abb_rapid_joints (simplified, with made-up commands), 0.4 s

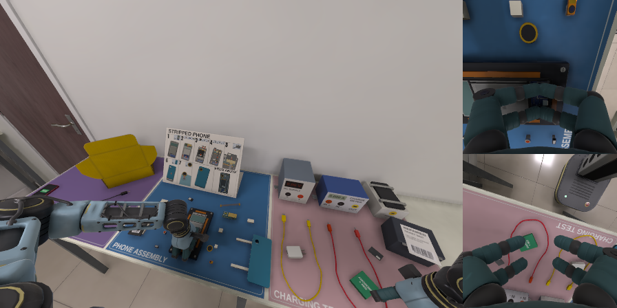R joints 70 99 -87 139 -101 76 112, 296 -340 131, 1 1 -100, -32 95 0, 35, tips 19 -26 110, 19 26 110, -19 26 111, -19 -26 110. L joints 58 67 -94 122 59 -69 62, 340 243 7, 1 0 -100, -100 -1 -1, 0, tips 19 5 106, 19 -5 106, -19 -5 105, -19 5 105. Torso joints 781. Base. Camera 131 19 646, 77 20 -60, 25 -97 0
T_ROB_R: MoveAbsJ [69.8,99.0,-86.7,138.6,-100.6,76.4,112.3], v10, fine, tool0;
T_ROB_R: g_MoveTo 35.4;
T_ROB_R: Set_thumb [18.6,-25.8,110.1];
T_ROB_R: Set_index [18.6,25.8,110.3];
T_ROB_R: Set_middle [-18.6,25.9,110.6];
T_ROB_R: Set_ring [-18.6,-25.8,110.3];
T_ROB_L: MoveAbsJ [58.0,66.7,-94.1,121.7,59.4,-69.0,61.9], v10, fine, tool0;
T_ROB_L: g_MoveTo 0.0;
T_ROB_L: Set_thumb [18.6,4.6,105.8];
T_ROB_L: Set_index [18.6,-5.4,105.7];
T_ROB_L: Set_middle [-18.6,-5.1,105.5];
T_ROB_L: Set_ring [-18.6,5.0,105.5];
Set_torso [781.3];
Set_base [0.0,0.0,0.0];

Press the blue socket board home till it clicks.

T_ROB_R: MoveAbsJ [70.0,99.0,-86.5,138.7,-100.3,76.8,112.3], v10, fine, tool0;
T_ROB_R: g_MoveTo 35.3;
T_ROB_R: Set_thumb [18.6,-26.1,110.1];
T_ROB_R: Set_index [18.6,25.1,110.8];
T_ROB_R: Set_middle [-18.6,25.7,110.5];
T_ROB_R: Set_ring [-18.6,-25.1,110.8];
T_ROB_L: MoveAbsJ [58.4,67.4,-93.6,122.7,60.4,-69.9,61.6], v10, fine, tool0;
T_ROB_L: Set_thumb [18.6,0.2,104.8];
T_ROB_L: Set_index [18.6,2.7,102.4];
T_ROB_L: Set_middle [-18.6,2.5,102.5];
T_ROB_L: Set_ring [-18.6,-2.1,102.5];
Set_torso [779.7];
Set_base [-0.2,0.0,0.0];
